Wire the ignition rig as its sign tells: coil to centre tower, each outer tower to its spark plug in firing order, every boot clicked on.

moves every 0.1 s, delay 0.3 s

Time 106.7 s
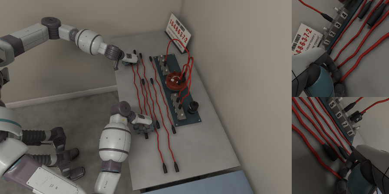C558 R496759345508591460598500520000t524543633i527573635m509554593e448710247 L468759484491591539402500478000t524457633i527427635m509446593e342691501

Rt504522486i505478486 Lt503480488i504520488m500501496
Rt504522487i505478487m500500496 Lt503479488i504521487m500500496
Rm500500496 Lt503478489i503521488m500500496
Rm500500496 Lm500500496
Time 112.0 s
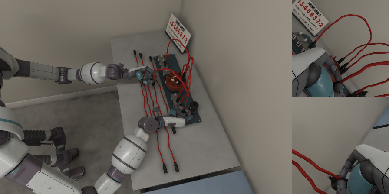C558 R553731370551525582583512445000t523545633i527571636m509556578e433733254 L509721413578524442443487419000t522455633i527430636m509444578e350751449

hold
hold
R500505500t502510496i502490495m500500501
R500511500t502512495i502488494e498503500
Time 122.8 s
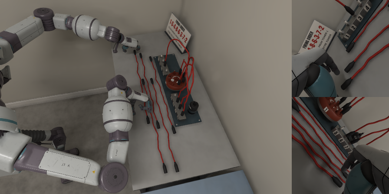C558 R490745373506591459599501516048t522511653i521605654m509554593e461704276 L468745506493592539402500482048t522489653i521395654m509446593e335679506

R500509501 L500509501
R500516501500499500500 L500517501501500500500
R500514501 L499521500
R501506500 L500517499
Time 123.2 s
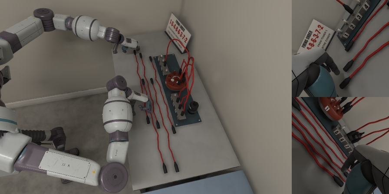C558 R490745373506591460599500516048t522511653i521605654m509554593e461704276 L468745506492592539402500482048t522489653i521395654m509446593e335679506

R500507500 L500514500
R499512500 L499510500
R500513500 L494506499
R500511500 L489503498
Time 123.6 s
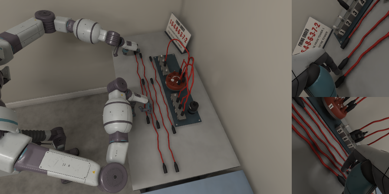C558 R490750373507591460598500517048t522511653i521605654m509554593e460706276 L468753506492591540402500482048t522489653i521395654m509446593e335683505

R497506499 L485501498i500501501e488496504
R493502499 L483501498
R492501498 L484500498t500501500
R492499499t500499500 L487499498
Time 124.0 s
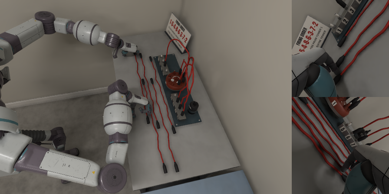C558 R490755373507591460599501517048t521511653i521605654m509554593e459708276 L465755505492591540402500482048t521488653i521394654m509446593e332684506

R496490499e503494500 L494490499
R500482500e506490501 L499482500
R502484500 L502484500
hold
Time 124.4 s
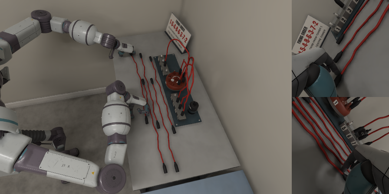C558 R487755372507591460598501517048t521511653i521605654m509554593e459708275 L459755505493591540402500482048t521489653i521395655m509446593e327682507

hold
hold
R503501500500501500500t500501499i500497497 L502501500500499500500t500499499
R505502499t501505494i501494492 L504502500500497500500t501495494i500503495
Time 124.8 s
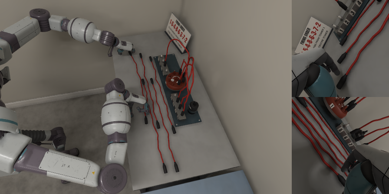C558 R487750372507591460598500517048t521511653i521605654m509554593e460706275 L459750505493591540402500482048t521489653i521395655m509446593e327681508

R507503497500502500500t502509486i502492487 L506503501500495500500t502491486i501507489
R508504496500502500500t503510481i503492484 L507503501500494500500t502490482i502508485
R509504496500502500500t502508486i503491489 L507504502500494500500t502492487i503508486
R510504496500502500500t501507493i502491495 L507504502500494500500t501493493i502508491
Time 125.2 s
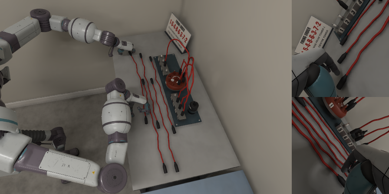C558 R488750372506591460599500516044t522513652i522601651m509554593e460706276 L460750505492591540402500480045t522487652i521397654m509446593e329682507

R510503496500502500500t500509498i501490499 L507504502500493500500t500491498i502509496
R509503496500502500500t499509500i500495500 L507504502500493500500t499491499i501510499
R507503496500502500500i500495500 L506504500500495500500t500494500i501505500e511500497
R507503497500502500500t500506500i500496500 L505503501500496500500t500499500i500505500
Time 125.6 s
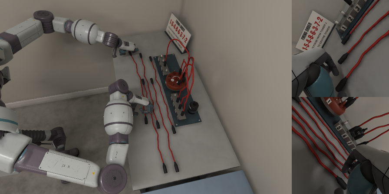C558 R492752370505591459599501513023t525527633i525587635m509554593e460706275 L463752506488591539404499471025t524473634i525411635m509446593e334684505

R506503498t501500498i501494498m500500499 L504501501500496500500i500503500
R504503499500501499500t500496500i500499500m499500500 L504503501500497500500t500499500
R502509499t500498501i500500501 L503509500500498500500t500497500
R501516499t500503501 L501516501t501500500
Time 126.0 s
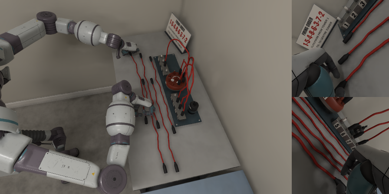C558 R495753369504591459599501510012t524535633i526581635m509554593e460706274 L465753506485592537407499464014t524466633i526418635m509446593e338684504

R500517499t500503500 L500517500t501497499i501504499m500500498
R500513500t501509496i502491496m501500498e499502500 L499513500t500499500i500501500m499500500
R500506501t500501500i500500499m501500500 L500506500t500499500i500501500m499500500
Ri500502501m500500501 Lt500495498i500504499m500500498
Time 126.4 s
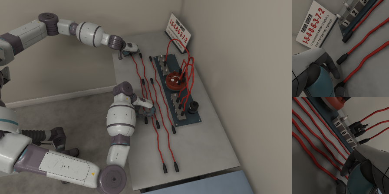C558 R496757369504591459600500509012t524534634i526579635m508554593e459708274 L466757506484592537408499461012t524465633i526420635m509446593e340686503

Ri499504502 Lt500499500i500498501m501500500
hold
Rt500501500i500500501 L500502500t500501501i500499502m500500502
Rt500505500i500496501 Lt500496501i500503502
